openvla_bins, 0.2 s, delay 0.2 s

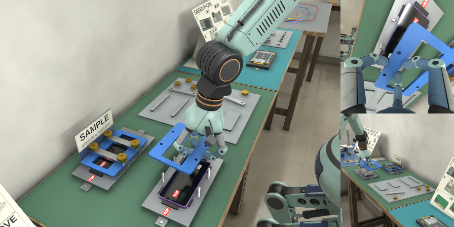R 63 101 705, -15 82 55, -87 -37 32, 30, tips 0 -29 132, 16 12 131, -17 12 131. Base. Camera 554, -2 -83 -56

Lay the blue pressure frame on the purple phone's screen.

129 139 121 130 133 121 28 128 128 128 128 128 128 128 128 128 128 128 128
